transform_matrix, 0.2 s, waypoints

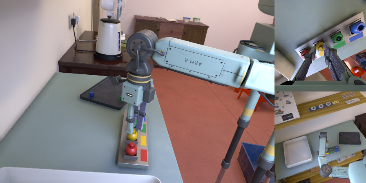R 625 313 70, 0 0 -100, -37 -93 0, 25. Camera 579 837 440, 8 -90 -44, -98 -14 11
matrix: 0.929 -0.370 -0.002 0.625 -0.370 -0.929 -0.003 0.313 -0.001 0.003 -1.000 0.070; gripper: 0.025

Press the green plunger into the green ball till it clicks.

matrix: 0.926 -0.378 -0.002 0.627 -0.378 -0.926 -0.003 0.308 -0.001 0.003 -1.000 0.082
